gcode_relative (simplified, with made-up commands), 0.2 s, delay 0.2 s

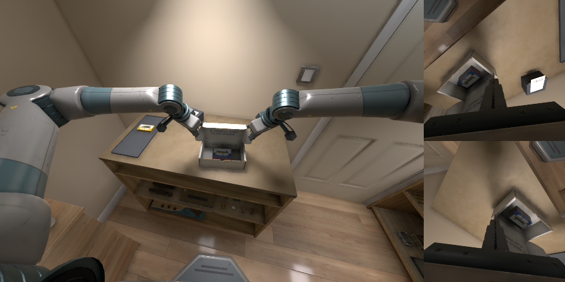R 628 -131 171, 41 15 -90, -51 85 -10, 2. L 626 133 172, 42 -15 -90, 53 84 11, 2. Base. Camera 137 8 619, 71 7 -71, 10 -100 0

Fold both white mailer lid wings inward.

T1 G91 G1 X-1.3 Y10.4 Z0.1 A1.3 B0.6 C-11.8 S0.1
T2 G91 G1 X-2.5 Y-12.4 Z0.0 A-1.5 B0.6 C12.8 S0.0
